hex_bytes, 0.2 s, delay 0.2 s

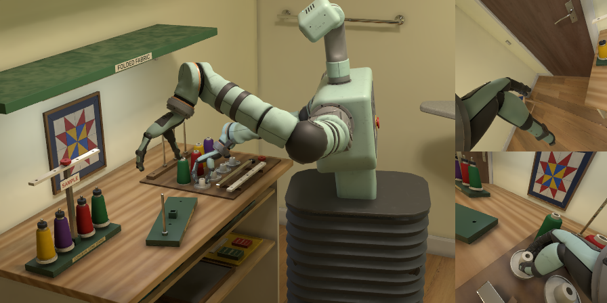R -114 919 2217, -11 87 -49, -98 0 22, 18, tips 13 25 105, 18 55 105, 4 55 105. L -170 554 1463, 0 100 0, 84 0 54, 81, tips 13 10 103, 18 -89 104, 3 -90 105. Base. Camera 948, -1 34 94, 100 3 0

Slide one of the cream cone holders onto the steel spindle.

93C80771382F7FE7BAF94800800800800800800800800800800800800800800800000800800800800800800800800800800800800
